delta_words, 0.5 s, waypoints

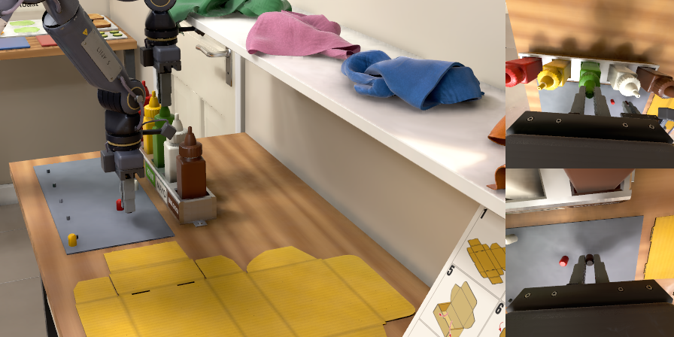R -243 640 1398, 0 100 0, 37 0 -93, 14. L -186 484 1592, 0 100 0, 37 0 -93, 14. Base. Camera 678, 0 37 93, 100 0 0

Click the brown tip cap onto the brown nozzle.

R right 28 up 113 away 5 tipaway 0 close 13 L down 5 tipaway 0 open 14 B500500500
